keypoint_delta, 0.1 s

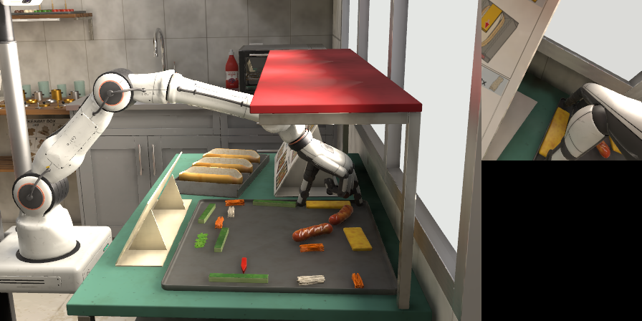R 227 517 1436, 2 98 17, 100 0 -8, 93, tips 21 -11 177, 21 144 178, 9 62 105, -14 57 94, -30 56 84. Base. Camera 540, -1 27 96, 100 2 0

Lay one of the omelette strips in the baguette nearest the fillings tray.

R500501500509500500491500501t500507500i500490500m500500500r500500500l500500500 B500500500
